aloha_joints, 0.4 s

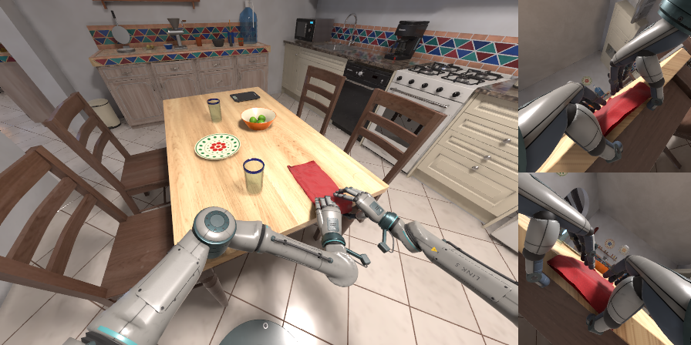R joints 121 101 34 106 25 -35 -117, 519 -333 -3, 59 43 -69, 56 40 73, 73, tips 15 3 122, 21 91 122, 4 92 123, -13 92 120, -28 92 103. L joints 79 -18 67 83 -37 113 -106, 489 -265 -7, 71 -11 -69, -68 11 -72, 73, tips 15 -3 122, 21 -91 122, 4 -92 123, -12 -92 120, -28 -92 103. Torso joints 649. Camera 133 -3 540, 73 -3 -69, -4 -100 0
[1.380, -0.308, 1.176, 1.445, -0.651, 1.966, -1.855, 0.79, 0.015, -0.003, 0.122, 0.021, -0.091, 0.122, 0.004, -0.092, 0.123, -0.012, -0.092, 0.120, -0.028, -0.092, 0.103, 2.107, 1.770, 0.592, 1.844, 0.437, -0.608, -2.046, 0.79, 0.015, 0.003, 0.122, 0.021, 0.091, 0.122, 0.004, 0.092, 0.123, -0.013, 0.092, 0.120, -0.028, 0.092, 0.103, 0.649]

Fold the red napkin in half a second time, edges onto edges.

[1.416, -0.297, 1.195, 1.481, -0.634, 1.982, -1.873, 0.70, 0.015, -0.010, 0.122, 0.021, -0.087, 0.123, 0.004, -0.089, 0.123, -0.012, -0.087, 0.120, -0.028, -0.087, 0.104, 2.059, 1.794, 0.682, 1.869, 0.355, -0.589, -1.964, 0.70, 0.015, 0.011, 0.122, 0.021, 0.088, 0.123, 0.004, 0.089, 0.123, -0.013, 0.086, 0.120, -0.028, 0.087, 0.104, 0.649]
